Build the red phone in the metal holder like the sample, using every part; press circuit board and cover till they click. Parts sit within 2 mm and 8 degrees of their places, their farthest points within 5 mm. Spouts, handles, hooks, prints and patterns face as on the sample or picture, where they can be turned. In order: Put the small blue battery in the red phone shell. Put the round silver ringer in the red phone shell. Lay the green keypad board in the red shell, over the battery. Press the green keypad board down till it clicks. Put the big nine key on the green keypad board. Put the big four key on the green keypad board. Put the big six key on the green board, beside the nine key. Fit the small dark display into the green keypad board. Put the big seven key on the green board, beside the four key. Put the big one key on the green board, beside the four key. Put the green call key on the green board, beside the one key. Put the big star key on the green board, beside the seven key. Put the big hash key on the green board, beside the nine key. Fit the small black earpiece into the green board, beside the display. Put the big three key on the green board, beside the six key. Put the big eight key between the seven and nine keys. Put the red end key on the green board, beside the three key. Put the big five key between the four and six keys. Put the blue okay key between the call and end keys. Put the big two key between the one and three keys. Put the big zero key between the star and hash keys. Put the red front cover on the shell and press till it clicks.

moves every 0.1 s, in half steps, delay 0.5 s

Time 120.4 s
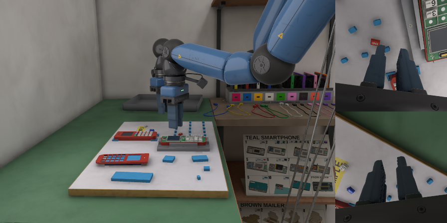C514 R495569535500600499577500564020e571525512 L505571489500600500448500414020e559518429

hold
hold
L501504499500500500480
L501508499500502500500
L504508499500504500500
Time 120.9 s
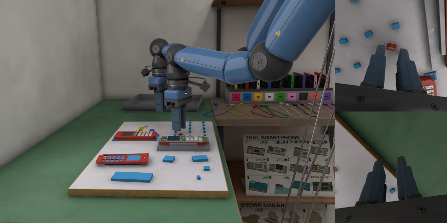C514 R492569544500600500556500583020e566522516 L507574493500600500448500414020e559516433

L506508497500506500500
L506508497
L503508497500504500500
L501506499
L500506500
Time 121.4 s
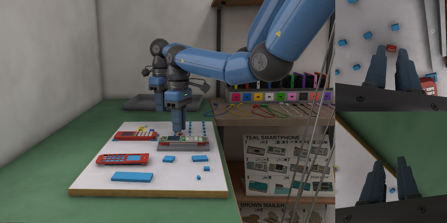C514 R492570544500600500556500583020e566522516 L507575493500600500447500415011e559516432

L503504503
L504504504
R500500500 L508504506
L511504509
L510504507
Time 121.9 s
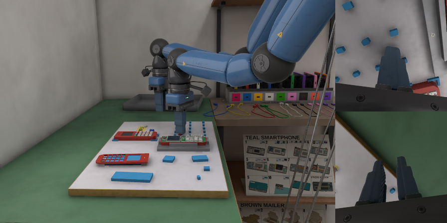C514 R492569543500600500556500583020e566522516 L508577493500600500444500417000e560517432

L508502506
L506500503
L503498500500500500520
L500492500
L499486501
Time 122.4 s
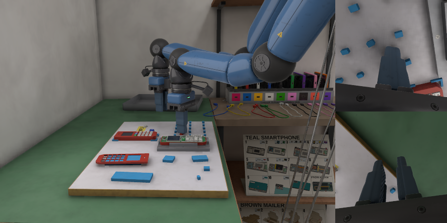C514 R492569543500600500556500583020e566522516 L509577494500600500445500417000e561517432

L494484505
L490486507
L491492505
hold
hold
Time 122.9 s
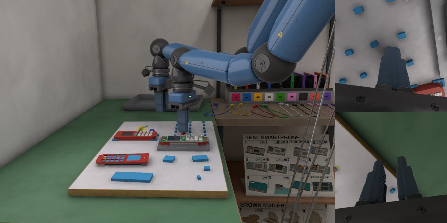C514 R492570543500600500556500583020e566522516 L510576495500600500445500417000e561517433

hold
hold
hold
L500504500
L500510500
L500512500
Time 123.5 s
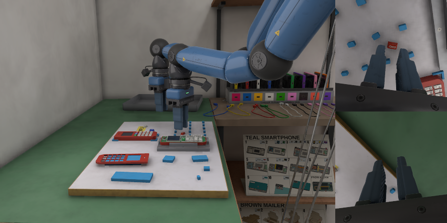C514 R492570543500600500556500583020e566522516 L508574496500600500445500417020e560516434

L499512499
L500512500
L500510500
L500506500
hold
hold
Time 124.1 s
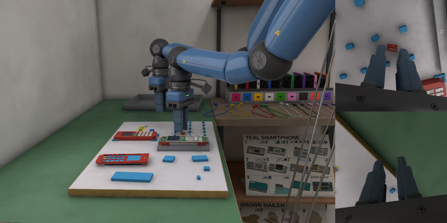C514 R492570543500600500556500583020e566522516 L508576496500600500445500417020e560516434

hold
L500498500500500500489
hold
hold
hold
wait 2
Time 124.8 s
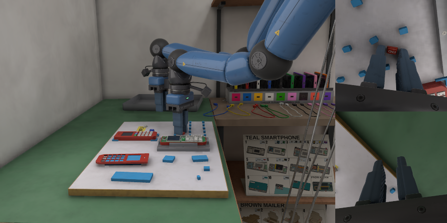C514 R492570543500600500556500583020e566522516 L508578496500600500445500417020e559516434

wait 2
L500492500
R500498497 L501482499500498500500
R497498491500498500500 L502472490500494500500
R491500481500496500500 L501466477500488500500
R477500455500494500500 L500470450500472500500
R465500428500490500500 L498480425499456499500
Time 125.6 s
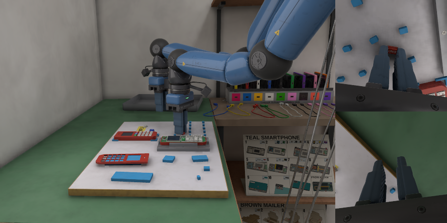C514 R492570543500600500556500583020e566522516 L508578496500600500445500417012e559515434

R459502415500488500500 L499490411499448499500
R459506415500488500500 L497498412500448500500
R468512434500490500500 L499504438500464500500
R480518456499494501500 L501506466499480499500
R489516480 L502506487
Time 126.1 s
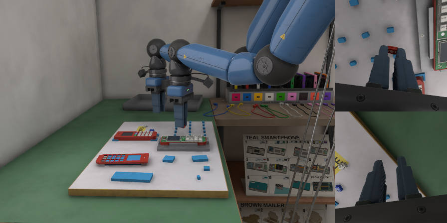C514 R488570536500600500553500585020e565522514 L508570488500600500459500409012e561518430

R496512496 L500506497499498501500
hold
hold
hold
hold
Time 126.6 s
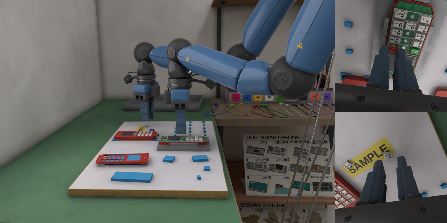C514 R480573518500600500545500589020e559519508 L508570471500600500492500400012e566524418

hold
R501506501 L501504501
R503510500 L500506500
R501512499 L500508500
R500512497500502500500 L500510500
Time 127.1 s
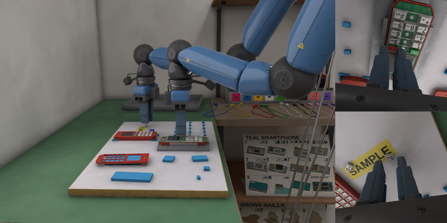C514 R479574518500600500546500589020e559519508 L508571471500600500492500400012e567524418

R499512499
R500510500
hold
hold
hold
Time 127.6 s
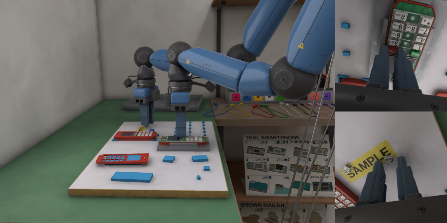C514 R480576518500600499546500589020e559519508 L508572471500600500492500400012e567524418

R500500500500500500489 L500500500500502500510
L500500500500502500505
hold
hold
hold
hold
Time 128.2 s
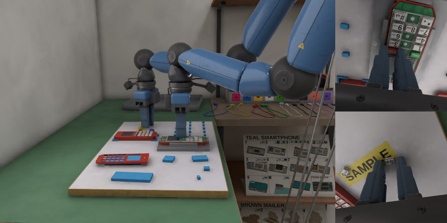C514 R480578518500600499546500589020e559519508 L508573471500600500492500400012e567524418

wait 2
R500492500 L500494500
R501482499500502500500 L501488499500498500503
R506470492501514501500 L505484490
R513464482501528499500 L512484475500494500500
R521470467500548500500 L526488446500488500500
